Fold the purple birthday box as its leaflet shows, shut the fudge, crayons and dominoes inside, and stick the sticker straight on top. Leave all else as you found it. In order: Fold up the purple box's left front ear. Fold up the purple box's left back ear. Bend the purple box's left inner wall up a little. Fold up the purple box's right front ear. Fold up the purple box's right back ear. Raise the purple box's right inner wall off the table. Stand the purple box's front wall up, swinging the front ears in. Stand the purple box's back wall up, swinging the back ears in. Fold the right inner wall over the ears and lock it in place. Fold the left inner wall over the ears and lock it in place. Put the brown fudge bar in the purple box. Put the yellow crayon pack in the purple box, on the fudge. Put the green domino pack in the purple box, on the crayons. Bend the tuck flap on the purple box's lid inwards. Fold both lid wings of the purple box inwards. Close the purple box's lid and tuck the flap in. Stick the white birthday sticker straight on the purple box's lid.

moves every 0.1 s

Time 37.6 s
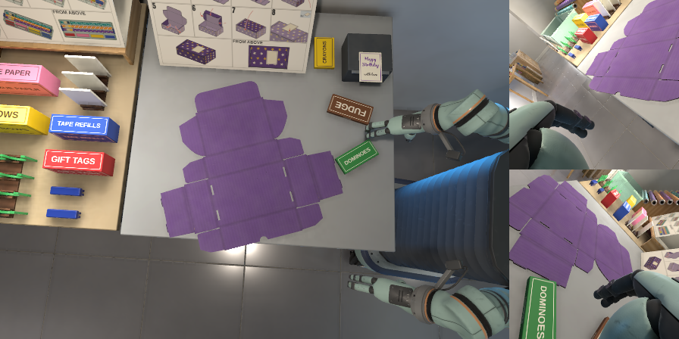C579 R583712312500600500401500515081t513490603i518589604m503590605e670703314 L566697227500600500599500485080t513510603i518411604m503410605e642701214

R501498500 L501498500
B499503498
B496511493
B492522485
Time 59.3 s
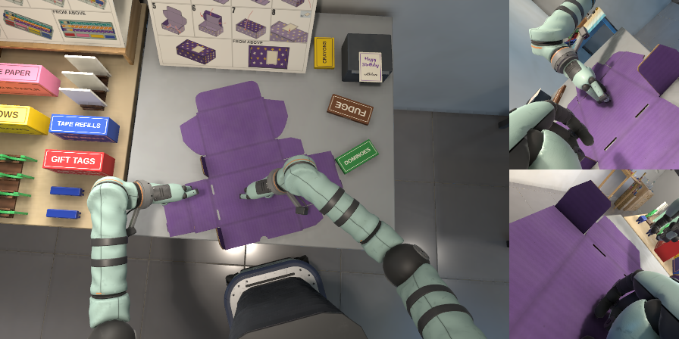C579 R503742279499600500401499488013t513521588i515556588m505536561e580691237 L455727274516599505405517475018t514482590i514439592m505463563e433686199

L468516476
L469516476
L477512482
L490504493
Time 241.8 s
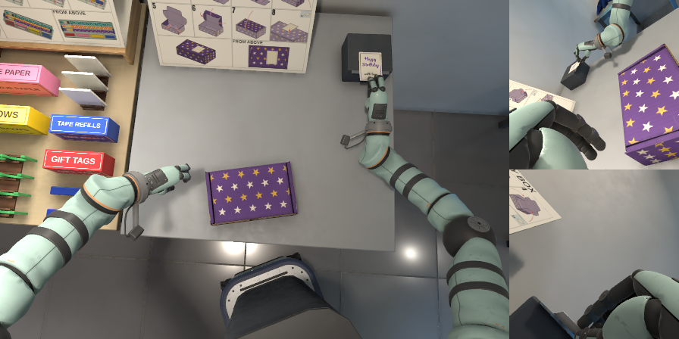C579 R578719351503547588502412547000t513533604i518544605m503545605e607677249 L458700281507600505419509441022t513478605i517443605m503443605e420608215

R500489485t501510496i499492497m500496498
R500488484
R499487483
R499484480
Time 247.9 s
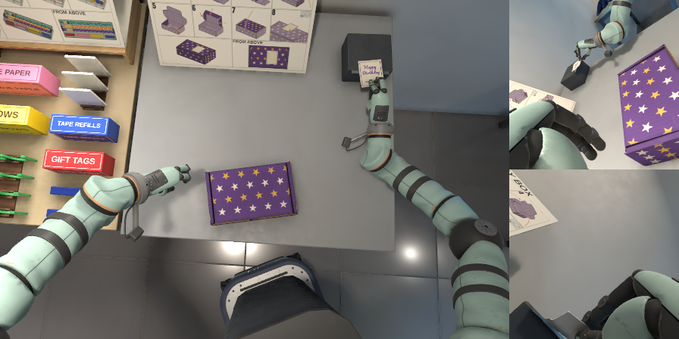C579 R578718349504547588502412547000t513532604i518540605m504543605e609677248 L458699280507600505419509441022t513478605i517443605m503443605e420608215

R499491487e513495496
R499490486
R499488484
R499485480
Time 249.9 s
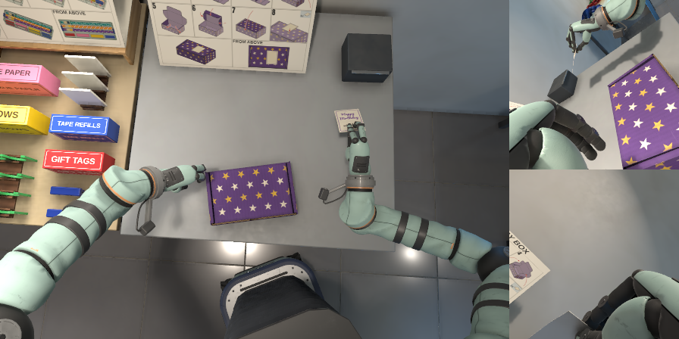C579 R556701312499546589504412546000t513532604i518540605m504543605e622679235 L466700281505600503413506452022t513478605i517443605m503443605e426608219

R464499473500498502500e480519496 L515500500500506501500
R464499472e478520495 L514501500500506501500
R464500472500499502500e476519495 L514502500500505501500
R464501473500498502500 L514503499499505501500
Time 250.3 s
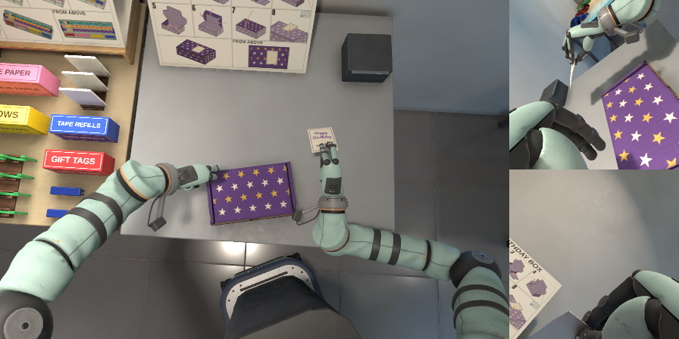C579 R540702300496547588505412547000t513532604i518540605m504543605e613687232 L473701282504600502409504459022t513478605i517443605m503443605e431609222

R464503473500498502500 L514503500499506501500
R465505473500498502500 L513504500500506501500
R465505472500498502500e472515493 L513505500500505501500
R465505472e470513493 L513506499500505501500
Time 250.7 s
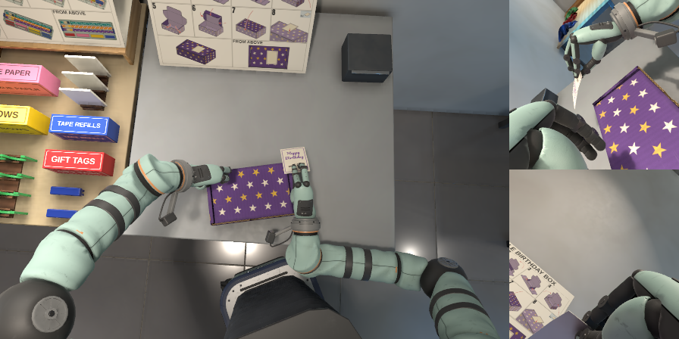C579 R524704288493547588507412547000t513532604i518540605m504543605e601695228 L479704282502600501405502468022t513478605i517443605m503443605e436611225

R465506473500499502500e469512490 L513506499500505501500
R465505473500498502500e469511489 L513505500500505501500
R465506473500498502500e469510488 L513506500500505501500
R468505475500498502500e471508488 L512506499500504501500
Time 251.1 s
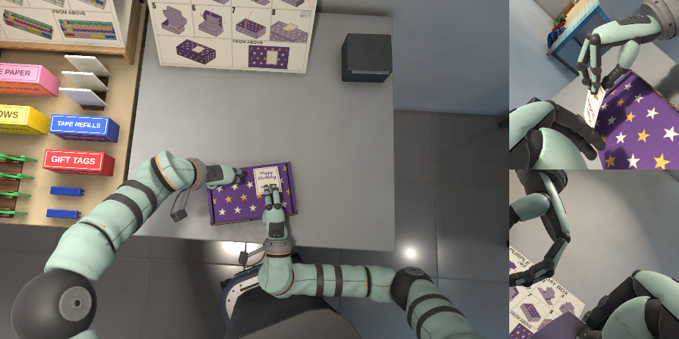C579 R508708277490546588509412547000t513532604i518540605m504543605e586701223 L485707282501600500403501475022t513478605i517443605m503443605e442615228

R480502484e482504493 L507502499500503501500
hold
hold
hold
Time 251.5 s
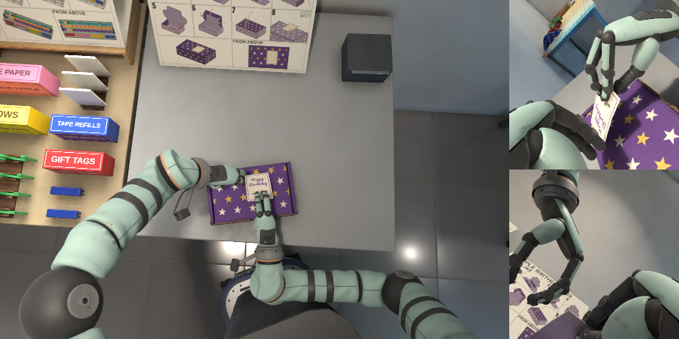C579 R504708274489546588509412547000t513532604i518540605m504543605e582702221 L486708282500600500403500477022t513478605i517443605m503443605e443616229

Rt504513495i499498499m500497498
hold
R501500499
R501500500
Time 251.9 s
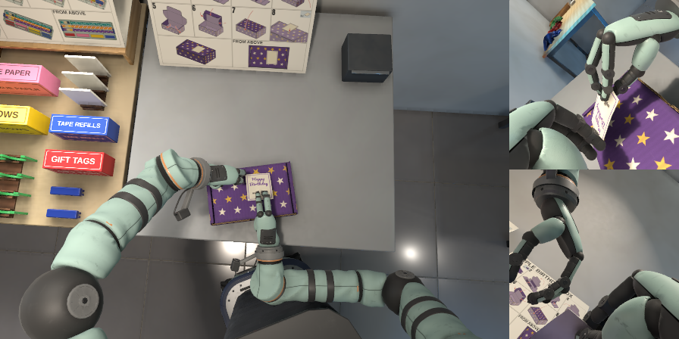C579 R505708274489546588508412547000t513533604i517540605m504542604e582702221 L486708282500600500403500477022t513478605i517443605m503443605e443615229

hold
hold
hold
R500505498500498498500 L506501500
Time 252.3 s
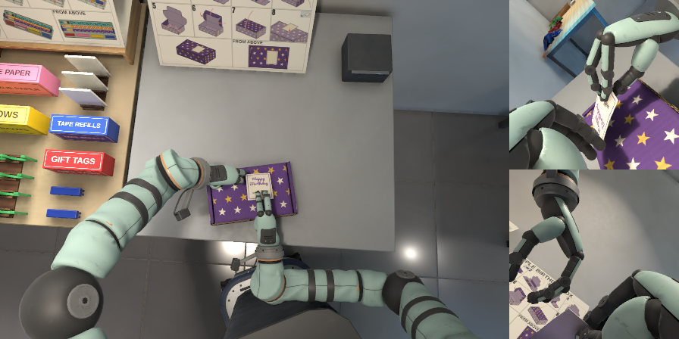C579 R505709274489546588508412547000t513533604i517541605m504542604e582702221 L486708282500600500403500477022t513478605i517443605m503443605e443615229

R500511498501496497500 L513504501
R501512497501497498500 L515505500
R501511496500497498500 L516505500500499500500
R500509495 L522507501
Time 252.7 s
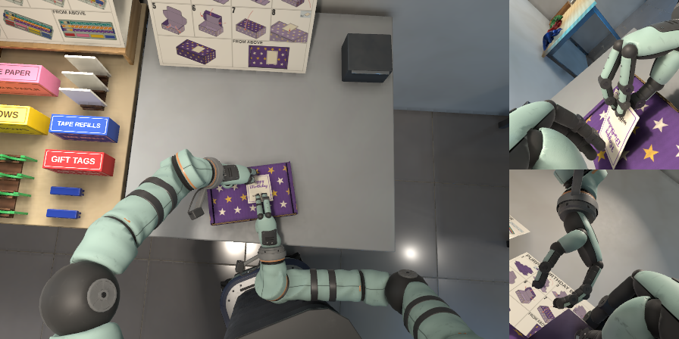C579 R505715273486546588502412547000t513533604i517541605m504542604e584701221 L493711283500600500403500476022t513478605i517443605m503443605e447618230

R500508494i500496498m500498499 L528510501
R501508494 L526513500
R501507495 L519516500e511522503
R500504496 L510516500e503522500
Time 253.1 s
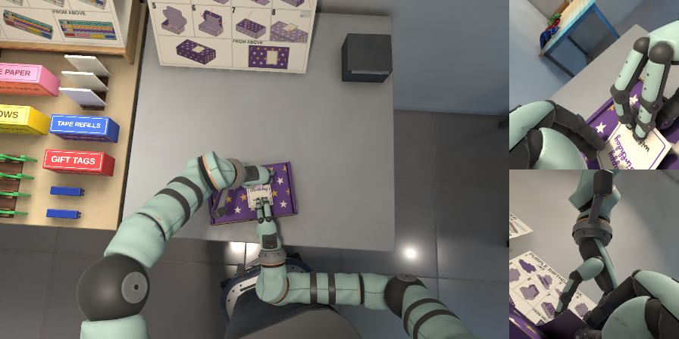C579 R505718271486546588502412547000t513533604i517540605m504543604e584702219 L503718284500600499403500476022t513478605i517443605m503443605e455625232

L503515499e499520499
L500512498
L500508498
L499504499
